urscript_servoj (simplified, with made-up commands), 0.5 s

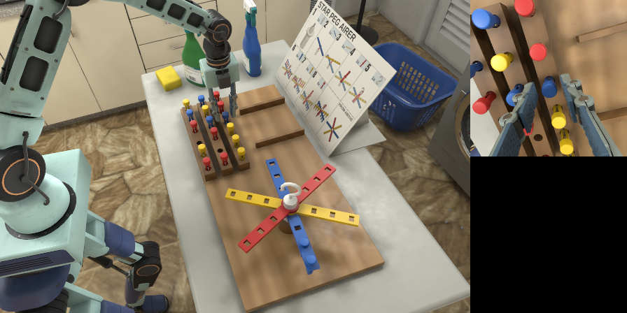R joints -50 44 -21 91 20 50 103, 478 312 93, -1 0 -100, 99 12 -1, 36. Torso joints 397. Base. Camera 419 -509 843, 6 65 -76, 98 -18 -8
servoj([-0.8657, 0.7715, -0.3751, 1.5799, 0.3502, 0.8645, 1.8045])
rq_move(188)
set_torso([0.397])
set_base([0.000, 0.000, 0.0000])

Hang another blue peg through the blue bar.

rq_move(255)
